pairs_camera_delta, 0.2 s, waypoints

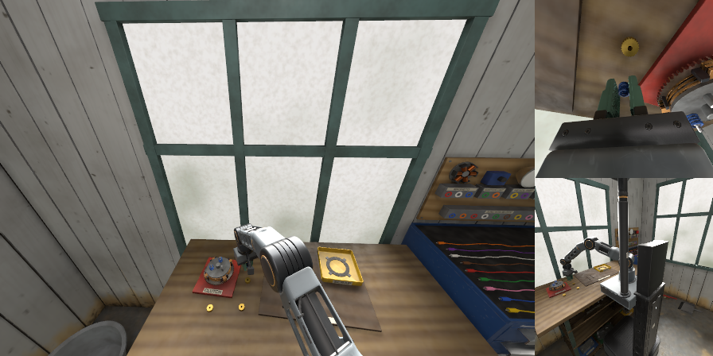R -92 393 808, 0 89 47, -89 21 -41, 17. Base. Camera 771, 0 -89 -46

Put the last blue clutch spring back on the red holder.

position x=-41 y=-29 z=-31 rotation rx=+0.0 ry=-9.2 rz=-4.7 grip=-6 | base forward=+0 left=+0 turn_left=+0.0
